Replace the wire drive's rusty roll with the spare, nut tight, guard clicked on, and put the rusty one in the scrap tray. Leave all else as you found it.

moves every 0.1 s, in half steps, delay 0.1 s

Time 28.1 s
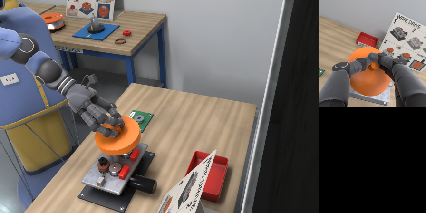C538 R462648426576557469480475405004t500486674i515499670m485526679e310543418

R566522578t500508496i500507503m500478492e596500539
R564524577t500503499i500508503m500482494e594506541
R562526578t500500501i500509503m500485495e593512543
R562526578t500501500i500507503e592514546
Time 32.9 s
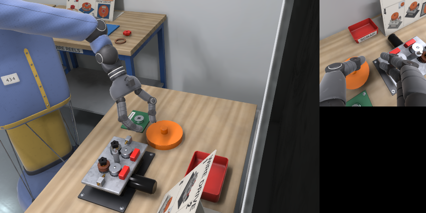C538 R474664440539578452413514453039t500469677i515530678m485530678e354552436

R455474446534562501500e484492492
R455474446533562503500e480488495
R454472448533562503500e478486497
R455474446534562501500e477498480
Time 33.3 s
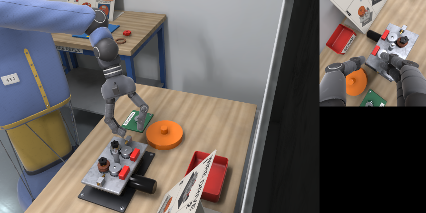C538 R464659429518590460402520501039t500469677i515530678m485530678e348549434

R456474445534562501500e475502474
R454478444535562502500e476506473
R455478446534562501500e473514463
R456490449532558500500e471516461
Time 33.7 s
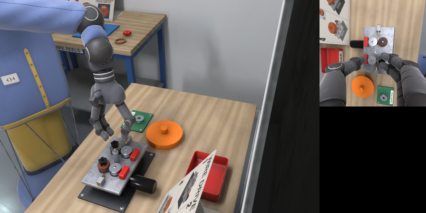C538 R453655417504598480414514549039t500469677i515530678m485530678e340549428

R458510450531554502500e473528450
R468524464525540502500e480538447
R483532482512522502500
R494526498504508501500
